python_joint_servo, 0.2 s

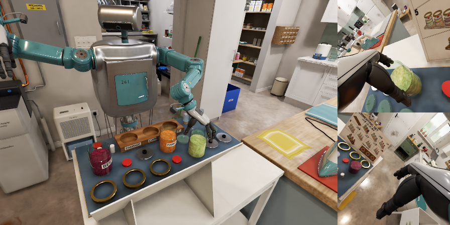R joints 54 107 -9 105 107 -88 12, 334 -484 1306, 0 0 -100, 100 0 0, 96, tips 15 -12 123, 21 106 124, 4 106 125. L joints 92 13 -95 69 53 -88 98, 621 124 1013, 0 0 -100, -77 -64 0, 96, tips 15 12 123, 21 -106 124, 4 -106 125. Torso joints 357. Base. Camera 1086 -331 1480, -74 46 -49, 51 86 4
right.servo_j([0.937, 1.874, -0.163, 1.839, 1.870, -1.535, 0.208])
right.gripper.move(0.096)
right.move_thumb(0.015, -0.012, 0.123)
right.move_index(0.021, 0.106, 0.124)
right.move_middle(0.004, 0.106, 0.125)
left.servo_j([1.610, 0.227, -1.658, 1.198, 0.919, -1.544, 1.716])
left.gripper.move(0.096)
left.move_thumb(0.015, 0.012, 0.123)
left.move_index(0.021, -0.106, 0.124)
left.move_middle(0.004, -0.106, 0.125)
torso.move(0.357)
base.move(0.000, 0.000, 0.000)

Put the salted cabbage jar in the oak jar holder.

left.gripper.move(0.086)
left.move_thumb(0.015, 0.001, 0.124)
left.move_index(0.021, -0.095, 0.125)
left.move_middle(0.004, -0.095, 0.125)
